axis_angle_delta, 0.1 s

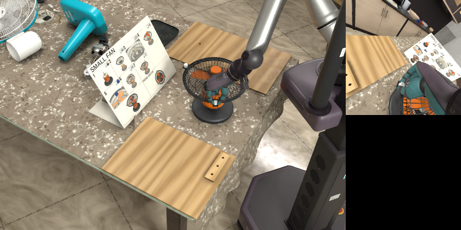R 205 394 192, 1 0 -100, 40 92 0, 2, tips 16 34 125, 16 57 125, 7 45 63, -10 43 56, -22 41 51. Base. Camera -839 946 1391, 64 -23 -74, -35 -94 -1

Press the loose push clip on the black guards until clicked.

position: 0.0 0.0 0.3; rotation: 0.25 0.97 -0.01 0.5; gripper: 0.0; thumb: 0.3 2.8 -1.1; index: 0.5 -2.4 -1.1; middle: 0.0 0.0 0.0; ring: 0.0 0.0 0.0; little: 0.0 0.0 0.0
base: 0.0 0.0 0.0
